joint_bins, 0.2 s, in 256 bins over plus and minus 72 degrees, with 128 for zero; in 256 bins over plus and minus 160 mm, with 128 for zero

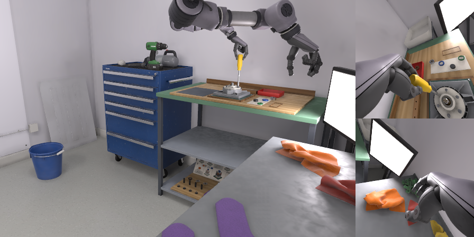R joints -21 28 114 11 -56 26, 380 -400 1120, 0 0 -100, 98 -18 0, 53, tips 15 13 124, 24 81 125, 5 81 126, -11 40 66, -27 38 59. L joints -3 31 96 38 -55 -15, 469 424 1106, 2 3 -100, -96 26 -1, 19, tips 16 -28 124, 22 -63 126, 5 -59 125, -12 -43 56, -28 -40 51. Torso joints 795. Base. Camera -215 -1330 1243, 15 95 -29, 99 -15 1

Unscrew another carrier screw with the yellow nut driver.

128 128 128 128 128 128 141 128 128 128 128 128 128 128 128 128 128 128 128 128 128 128 140 134 114 164 110 72 10 128 128 128 128 128 128 128 128 128 128 128 128 128 128 128 128 128 128 128
